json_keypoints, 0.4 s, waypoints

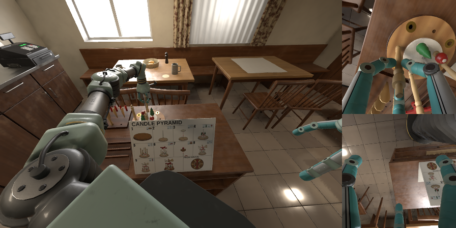R 402 -204 391, 0 0 -100, 0 100 0, 142, tips 0 -82 147, 71 41 147, -71 41 147. L 561 562 149, 0 -2 -100, 5 -100 2, 12, tips 0 14 146, 13 -7 146, -12 -6 146. Base. Head 33 44. Camera 96 46 667, 60 39 -70, 54 -84 0
{"right": {"points": [402.4, -204.1, 511.2, 402.1, -285.3, 391.3, 402.1, -123.2, 391.2], "thumb": [0.0, -81.8, 146.7], "index": [70.7, 40.8, 146.7], "middle": [-70.7, 40.8, 146.7]}, "left": {"points": [561.6, 564.2, 268.6, 562.0, 546.1, 148.9, 560.3, 578.3, 148.4], "thumb": [0.0, 13.6, 146.1], "index": [13.1, -6.9, 145.7], "middle": [-12.4, -6.3, 145.5]}, "base": [0.0, 0.0, 0.000], "head": [0.568, 0.769]}

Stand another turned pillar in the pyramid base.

{"right": {"points": [402.3, -204.2, 511.3, 402.0, -285.4, 391.3, 402.0, -123.3, 391.2]}, "left": {"points": [561.0, 563.6, 258.9, 561.1, 551.6, 139.1, 560.0, 571.6, 138.8], "thumb": [0.0, 3.8, 141.3], "index": [1.9, -0.2, 139.7], "middle": [-0.6, 1.6, 138.0]}}
